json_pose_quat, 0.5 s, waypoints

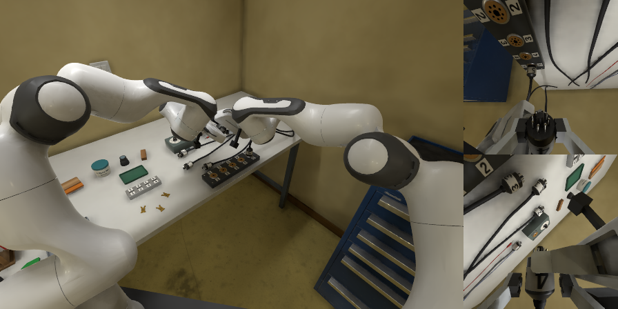R 723 170 1037, 22 81 -54, -43 58 69, 45. L 713 186 1023, 46 -59 -66, 79 62 -1, 31. Camera -78 13 1528, 78 12 -61, 15 -99 0
{"right": {"position": [0.723, 0.170, 1.037], "rotation": [0.202, -0.146, 0.866, 0.434], "gripper": 0.045}, "left": {"position": [0.713, 0.186, 1.023], "rotation": [0.366, 0.396, 0.822, -0.184], "gripper": 0.031}}

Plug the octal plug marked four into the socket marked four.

{"right": {"position": [0.723, 0.171, 1.036], "gripper": 0.000}, "left": {"position": [0.712, 0.186, 1.023], "rotation": [0.367, 0.397, 0.821, -0.185], "gripper": 0.000}}
